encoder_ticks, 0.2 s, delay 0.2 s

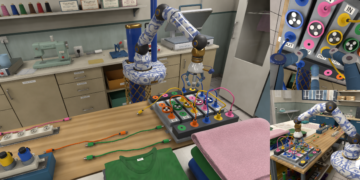R joints -23 35 -6 87 3 59 112, 548 158 152, 0 -2 -100, -10 -99 2, 36, tips 0 -27 147, 22 13 146, -22 13 147. Torso joints 585. Base. Camera 1278 -381 612, -85 21 -48, 27 96 -7
1788,2443,1975,3039,2083,2720,3318,36,0,-27,147,22,13,146,-22,13,147,585,0,0,2048

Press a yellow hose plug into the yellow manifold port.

1820,2415,2023,3011,2016,2788,3058,25,0,-22,146,19,11,146,-18,11,145,585,0,0,2048
